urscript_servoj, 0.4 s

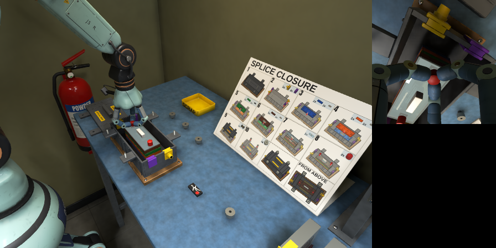R joints -9 10 125 -2 36 11, 354 58 79, 0 0 -100, 100 0 0, 10, tips 0 -13 131, 11 6 131, -11 7 131. Torso joints 259. Base. Camera 121 -600 581, 46 66 -60, 81 -59 -2
servoj([-0.1541, 0.1691, 2.1896, -0.0336, 0.6343, 0.1839])
rq_move(237)
set_thumb([0.000, -0.013, 0.131])
set_index([0.011, 0.006, 0.131])
set_middle([-0.011, 0.007, 0.131])
set_torso([0.259])
set_base([0.000, 0.000, 0.0000])

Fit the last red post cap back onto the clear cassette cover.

servoj([-0.1530, 0.2024, 2.1946, -0.0353, 0.5987, 0.1849])
rq_move(229)
set_thumb([0.000, 0.008, 0.113])
set_index([-0.017, -0.010, 0.100])
set_middle([0.016, -0.009, 0.101])
